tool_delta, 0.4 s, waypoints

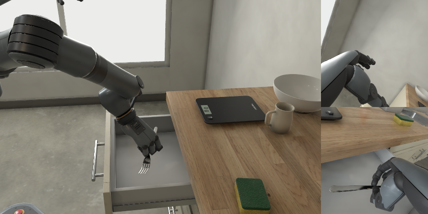R -24 641 794, 13 95 28, 70 11 -71, 0, tips 16 39 107, 24 52 109, 6 44 69, -13 41 62. L -369 275 1338, 84 36 -41, -49 17 -85, 96, tips 17 13 122, 29 -106 124, 6 -107 125, -18 -107 121. Camera 1487, 1 52 86, 100 -2 0

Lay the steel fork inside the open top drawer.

R481507561500500500500t502502499i500497498m500500501r500500501 L500500500
